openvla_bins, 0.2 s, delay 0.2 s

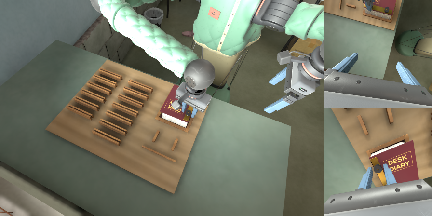R 103 13 706, -2 53 85, -83 -48 28, 31. L 345 -42 573, -25 43 87, 41 -77 49, 110. Base. Camera 1530, 2 -53 -85

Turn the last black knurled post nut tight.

128 128 128 126 170 195 0 128 128 128 128 128 128 255 128 128 128
